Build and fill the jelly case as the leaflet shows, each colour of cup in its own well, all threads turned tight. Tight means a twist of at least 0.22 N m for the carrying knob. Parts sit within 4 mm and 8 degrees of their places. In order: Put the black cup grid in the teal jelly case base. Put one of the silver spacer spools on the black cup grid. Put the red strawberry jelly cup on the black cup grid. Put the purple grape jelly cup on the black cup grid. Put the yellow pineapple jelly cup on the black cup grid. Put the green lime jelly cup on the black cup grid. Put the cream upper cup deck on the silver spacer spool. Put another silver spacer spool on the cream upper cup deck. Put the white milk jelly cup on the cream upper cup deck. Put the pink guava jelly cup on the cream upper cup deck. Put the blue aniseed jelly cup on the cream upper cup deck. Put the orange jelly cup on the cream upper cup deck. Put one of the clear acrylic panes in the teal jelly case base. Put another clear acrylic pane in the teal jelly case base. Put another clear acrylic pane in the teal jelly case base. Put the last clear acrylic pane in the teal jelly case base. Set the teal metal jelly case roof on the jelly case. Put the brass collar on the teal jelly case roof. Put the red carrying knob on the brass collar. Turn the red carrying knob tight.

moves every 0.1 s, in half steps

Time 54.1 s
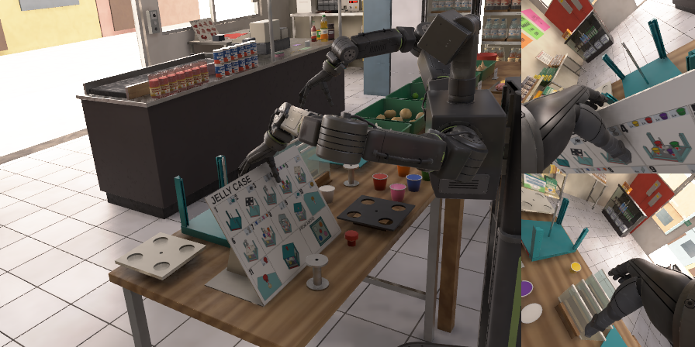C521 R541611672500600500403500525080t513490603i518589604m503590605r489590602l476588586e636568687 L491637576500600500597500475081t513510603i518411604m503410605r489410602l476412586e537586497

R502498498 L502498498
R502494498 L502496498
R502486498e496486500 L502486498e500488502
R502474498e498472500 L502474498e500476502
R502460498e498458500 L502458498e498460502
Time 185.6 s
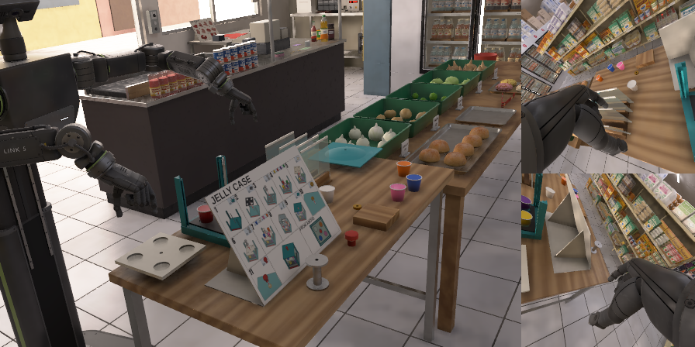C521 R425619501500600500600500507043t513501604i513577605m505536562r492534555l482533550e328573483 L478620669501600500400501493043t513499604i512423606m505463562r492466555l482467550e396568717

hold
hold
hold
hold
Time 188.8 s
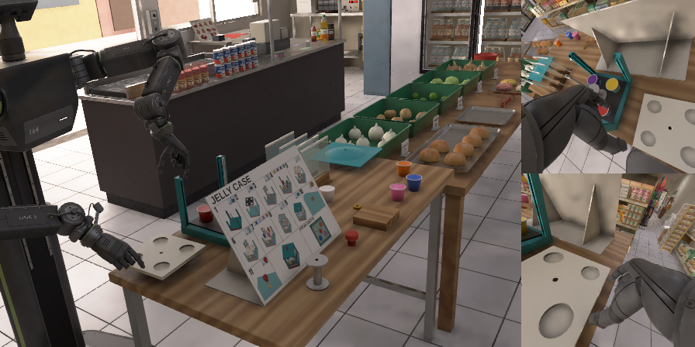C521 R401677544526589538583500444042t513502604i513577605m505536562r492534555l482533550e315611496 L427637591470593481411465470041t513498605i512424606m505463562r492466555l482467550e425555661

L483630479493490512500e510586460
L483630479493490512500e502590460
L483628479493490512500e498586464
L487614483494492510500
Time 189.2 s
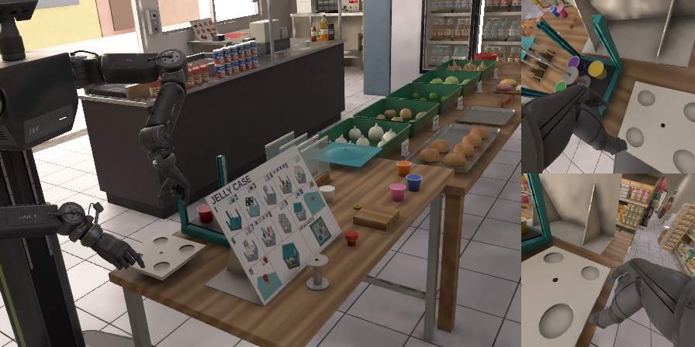C521 R401676544526589538583500444042t513502604i513577605m505536562r492534555l482533550e315611496 L424659587464590476416457466041t513498605i512424606m505463562r492466555l482467550e426570654

L489596487494494508500
L492560494496496504500
hold
hold
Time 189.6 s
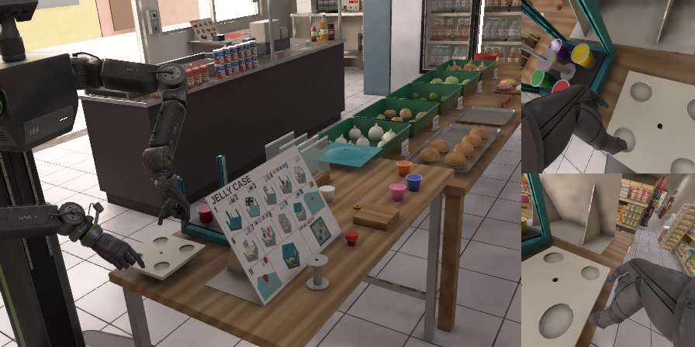C521 R401676544526589538583500444042t513502604i513577605m505536562r492534555l482533550e315611496 L423672585461588473419453465041t513498605i512424606m505463562r492466555l482467550e425579651

hold
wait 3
R500500500 L500498504
hold
hold
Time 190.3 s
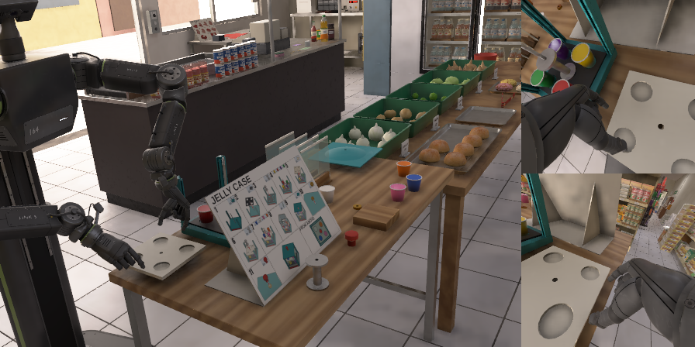C521 R401677543526589538583500444042t513502604i513577605m505536562r492534555l482533550e315611496 L423672585462588473419454465041t513498605i512424606m505463562r492466555l482467550e425580651

hold
R498514502498500500500 L500516502
R496532502 L500532502
R496548502498500498500 L500548502
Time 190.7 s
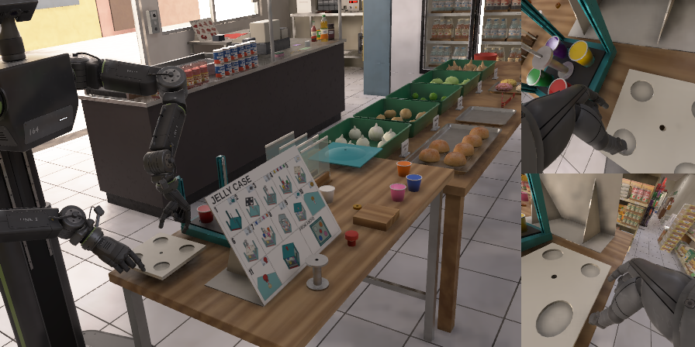C521 R401680543526589537583499444042t513502604i513577605m505536562r492534555l482533550e315613496 L423675585461588473419454465041t513498605i512424606m505463562r492466555l482467550e424581651

R496552500e505520518 L500552502e491532486
R496546500 L500544502498500500500e493526488
R498532500 L500532502
R502518506 L496520498
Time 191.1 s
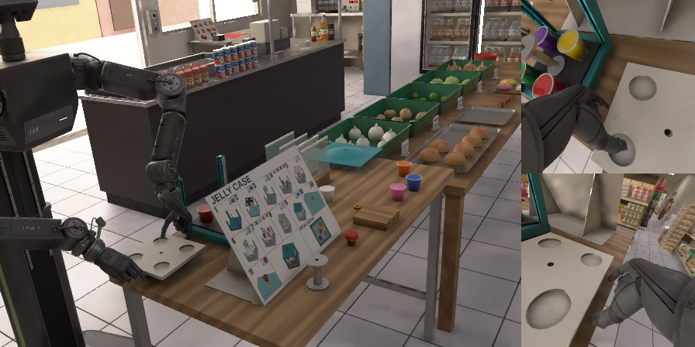C521 R401687543527589537583498444042t513502604i513577605m505536562r492534555l482533550e316616499 L423682585461588472419453465041t513498605i512424606m505463562r492466555l482467550e423586649

R505508512 L492508492
R507502516 L489502487
R507498514 L489498487
R507498514 L489498487
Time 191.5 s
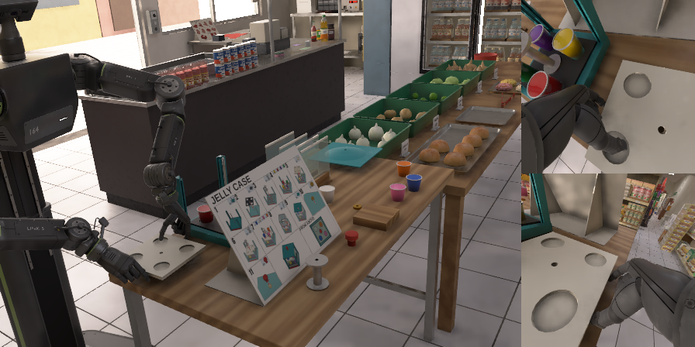C521 R402688545527589537583498444042t513502604i513577605m505536562r492534555l482533550e317617501 L422683583461588472419453465041t513498605i512424606m505463562r492466555l482467550e422587647

R507498512 L489498485
R504496510 L490498490
R502494506i500499500 L492494494i501501500
R500488506i501499500 L494488498
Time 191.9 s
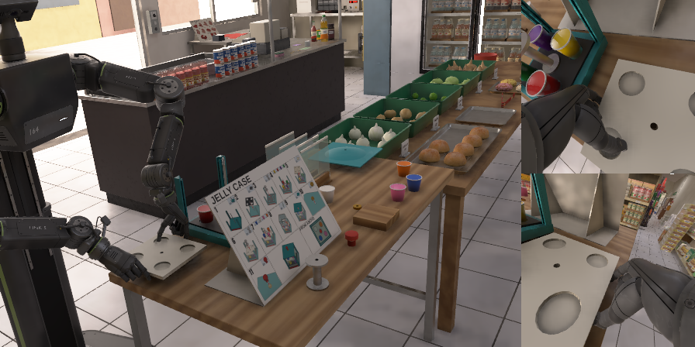C521 R403688546527589537583498444042t511502604i511577605m505536562r492534555l482533550e318618501 L420683581462588472419453465044t513498604i511419605m505463562r492466555l482467550e422588645

R500484504 L496484498i502505501
R500486504i502499500 L498486500i502507501
R500490504t502499500 Li502508501
Rt503499500i503499501 Li502508501
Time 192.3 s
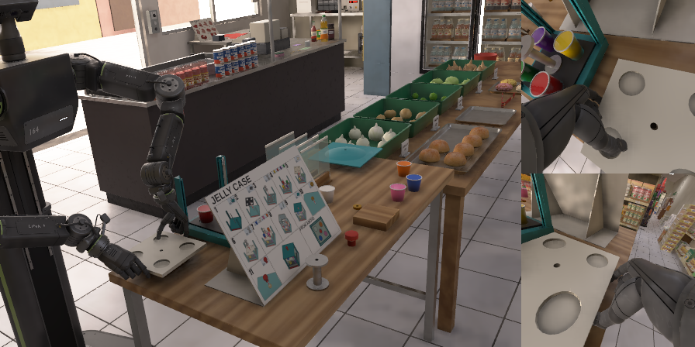C521 R403686546527589537583498444042t511502604i511576605m505536562r492534555l482533550e318617501 L420681581461588472419453464044t513498604i512420605m505463562r492466555l482467550e422587646

Li502508501
L496496498i502508501
Rt503500500 Li502509501
R502488506 L498488500
R504472508 L500472502
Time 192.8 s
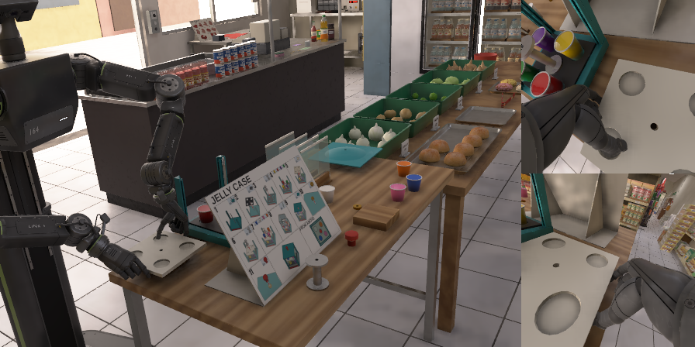C521 R403686546527589537583498444042t512502604i512577605m505536562r492534555l482533550e317617500 L421681581462588472419453464043t513498604i512422604m505463562r492466555l482467550e423586646

R509448512 L506450506i503509502e510464510
R515424519500500500500t504500500 L512426511e513448521
R523404527i503499500 L519406517i503509502e515436533
R529392531 L525392523i502510501e514426547
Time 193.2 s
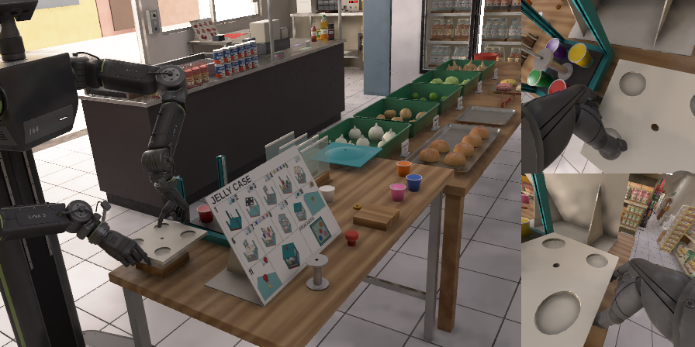C521 R405675548527589536582498443042t512502604i512577605m505536562r492534555l482533550e319614498 L423670583462588472419454464043t513498604i513421605m505463562r492466555l482467550e425579650

R532386535500500500500 L529386527i502511501e510426550
R532384537 L529384527500504502500e506426550
R532382537e536488500 L529384525e500430550
R532382535e560476501 L529384525i502510501e496432550
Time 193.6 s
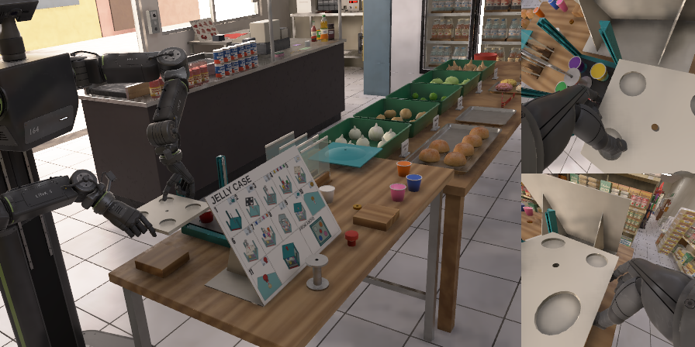C521 R411656553527589536582499443042t512502604i513577605m505536562r492534555l482533550e326611497 L429651588461588472419453464042t513498604i513423605m505463562r492466555l482467550e426566659

R532382535500500500500e568472501 L529384525498504500500e492436550
R532384535e576468503 L529384527i502511501e490440548
R532388539t504501500e580464510 L529386529e486444547
R534394546e590442508 L531394533e482448545
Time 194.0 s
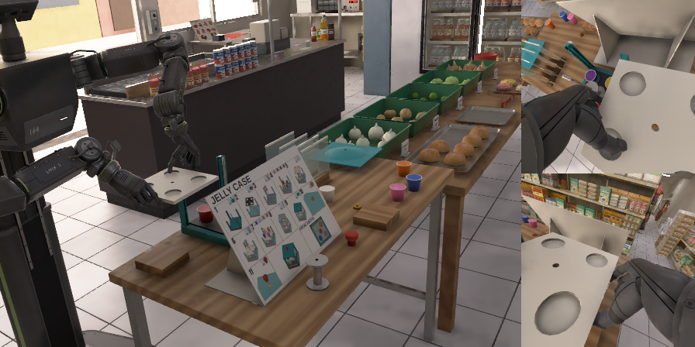C521 R416637558527589536581499442042t512502604i513577605m505536562r492534555l482533550e337606497 L435632593462588472419454465042t513498604i513423605m505463562r492466555l482467550e424555668

R539410558e608410509 L534412546500504502500e480446545
R545434570500500498500e619396521 L541436560e480458551
R554458584e622398541 L553460572e479480559
R564478593e619410563 L560480583498504500500e481502561
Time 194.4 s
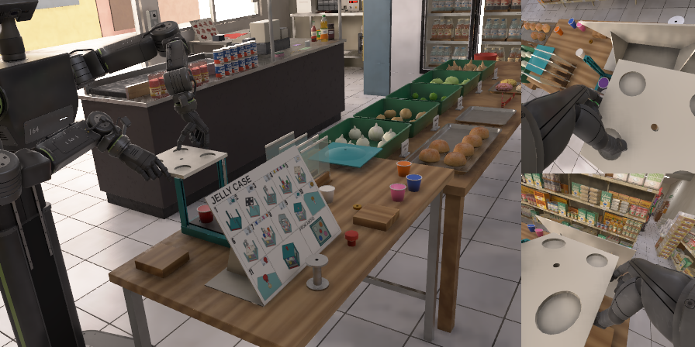C521 R424625568528589536581498441041t512503604i512577605m505536562r492534555l482533550e356591500 L442620603461588473419453465042t513498604i512422605m505463562r492466555l482467550e421548678

R572494597498500500500e613420581 L568496587e481512559
R574508597t505501500e602426593 L570510587500504500500i502512501e486518545
R574520593e590436600 L572522583500504500500
R574530587500500500500t504501500i503498501e574466603 L571532579
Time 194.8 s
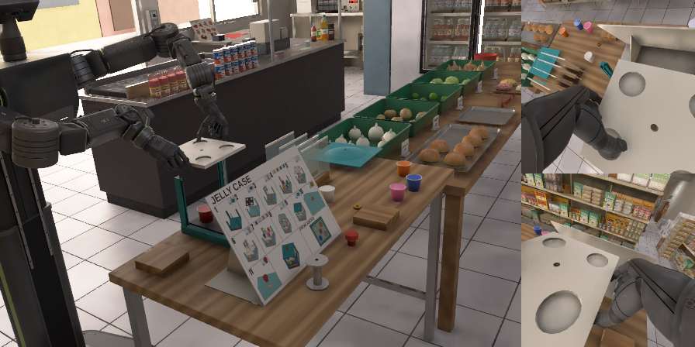C521 R437626584528589535581498441040t513504604i512577605m505536562r492534555l482533550e373578514 L456621618460588473419453466042t513498604i512422605m505463562r492466555l482467550e418551687

R569534579e556496597 L565538571i503512501e497538522
R559532571e540514586 L555536562500504498500
R542526554 L538528544
L519514523i503512501
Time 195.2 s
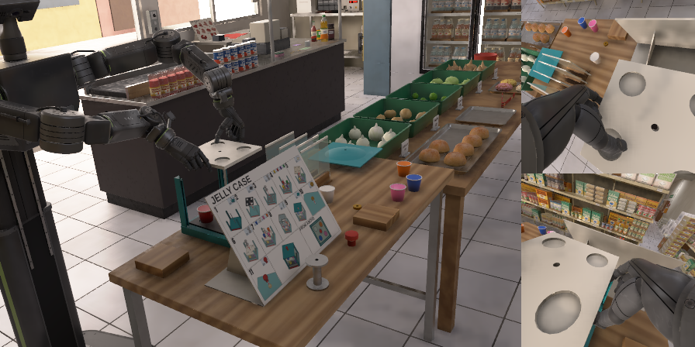C521 R447632595527590535580499441040t513504604i512577605m505536562r492534555l482533550e381578529 L466627629460588473418453467042t513498604i512423605m505463562r492466555l482467550e417556691

R507502514
R500498506t503501501 Li503512501
Ri503497501 L492498494
Li503512501
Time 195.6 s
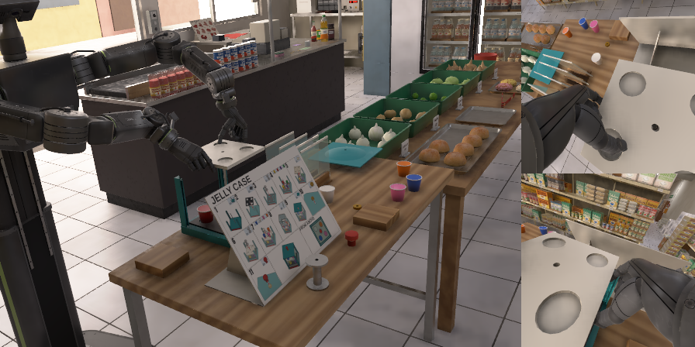C521 R449633597528589535580499440041t512503604i512577605m505536562r492534555l482533550e382579530 L468628632460588474418453467042t513498605i512424605m505463562r492466555l482467550e417557691

hold
R498498504500500498500 L492500494
R496500504 L492502492
R494502502t504501500 L490502492498502498500
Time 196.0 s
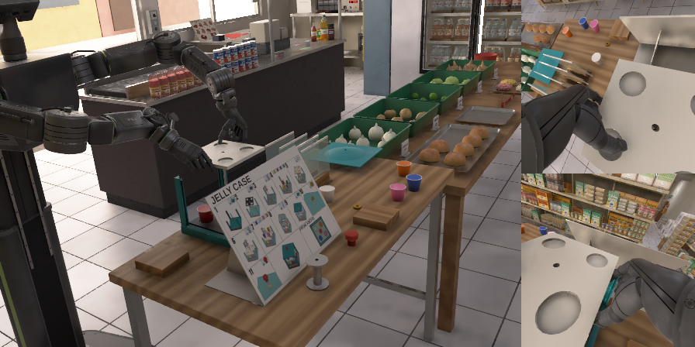C521 R449633597528589535580498440041t512503605i512577606m505536562r492534555l482533550e382579530 L468628632460588474418453467042t513498605i513424605m505463562r492466555l482467550e417557691

R494502502498500498500 L490502492498504498500
hold
Ri503497500 Li503511501
L494498494498502500500
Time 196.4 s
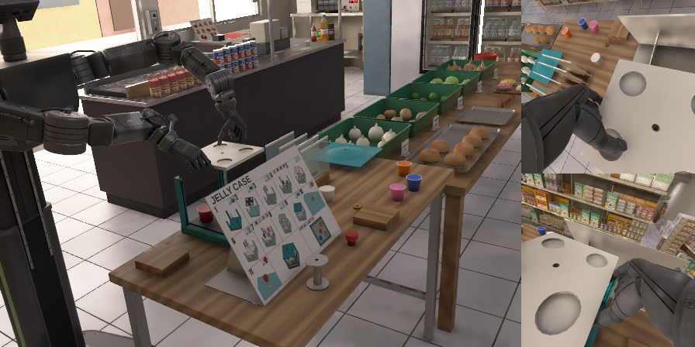C521 R448634597529589534580497439041t512503604i513576606m505536562r492534555l482533550e382580531 L467629631461588474417454468042t513498605i513424605m505463562r492466555l482467550e417557691

hold
Li502511501
hold
R498498504502498500500
R498500504 L492498492500502500500i502511501
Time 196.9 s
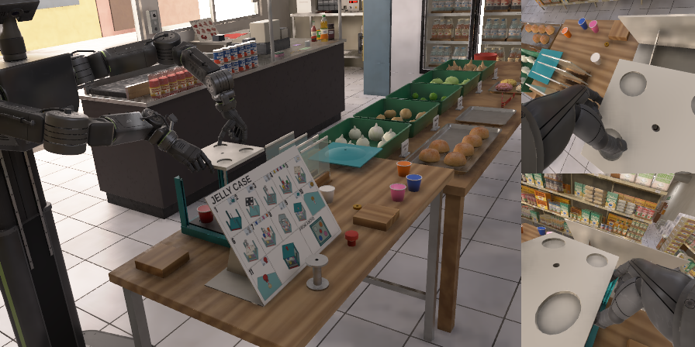C521 R448634597529589534580497440040t512503604i513576605m505536562r492534555l482533550e382580530 L468629631461588473418453468042t513498605i513424605m505463562r492466555l482467550e417557691

R498502504 L492500492
R498504504i503498501 L492502492
R498504504 L494504494i502511501
R498504504i503498501 L494506494
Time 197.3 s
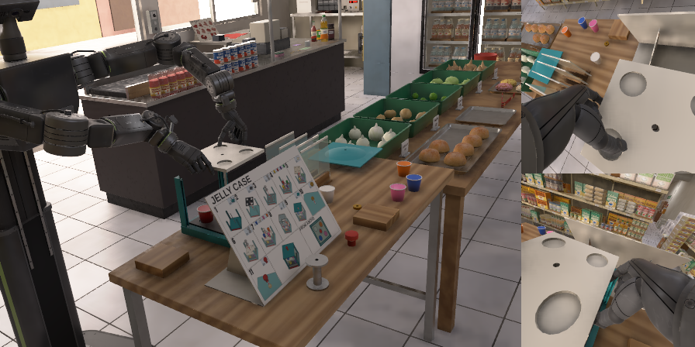C521 R448635597529589535580498440040t512503604i513577605m505536562r492534555l482533550e381581530 L468630631461588474418453467042t513498605i513423605m505463562r492466555l482467550e417557691

R498504504 L494506494
L492504494
R498502504 L492502494
hold
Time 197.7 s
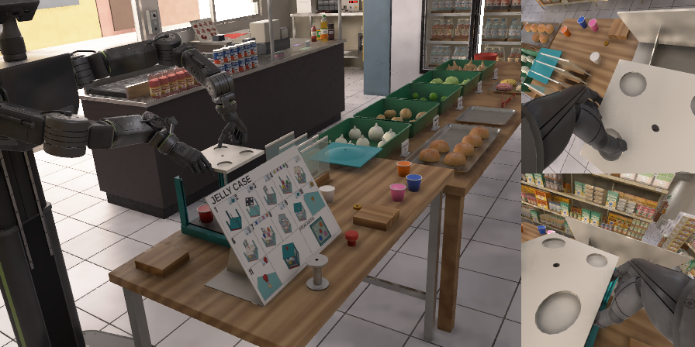C521 R448636597529589535580498440041t512503604i513577605m505536562r492534555l482533550e381581530 L468631631461588474418453468042t513498605i513423605m505463562r492466555l482467550e417558691

hold
Li502511501
hold
Ri503497500
R498500504 L494500494
R500514504500498502500 L494514494500502502500
R500530504 L494532494i502511500
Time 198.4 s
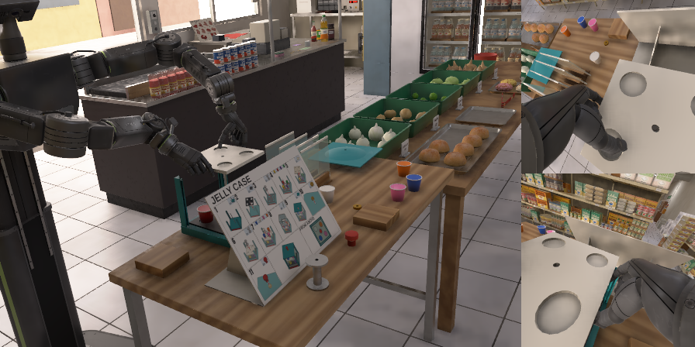C521 R448637597529589535580498440040t512503604i513576605m505536562r492534555l482533550e381582531 L468632631460588474418453468042t513498605i513423605m505463562r492466555l482467550e417558690

R500548504e499524514 L494550494
R500558504e497530516 L494560494
R498566504i503499501e495536518 L492568494
R498570504e495540522 L492570494i502509501
